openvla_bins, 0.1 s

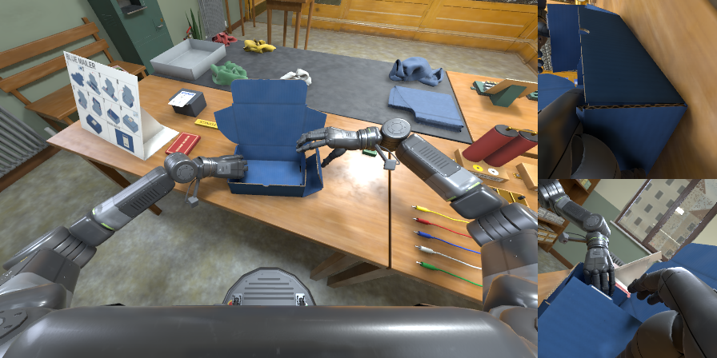R 141 -70 573, -61 41 68, -79 -40 -47, 96, tips 15 -8 123, 21 105 124, 4 106 125, -13 107 121, -28 105 102. L -105 -31 662, 16 -10 98, -99 -5 15, 9, tips 13 -20 124, 20 -44 123, 5 -44 124, -12 -47 121, -28 -49 110. Base. Head 0 53. Camera 548, 0 -57 -82

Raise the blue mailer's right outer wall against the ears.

137 135 137 128 125 129 255 128 126 127 128 128 128 128 128 128 128 128 128 128 128 128 128 128 128 128 128 128 0 128 128 128 128 128 128 128 128 128 128 128 128 128 128 128 128 128 128 128 128
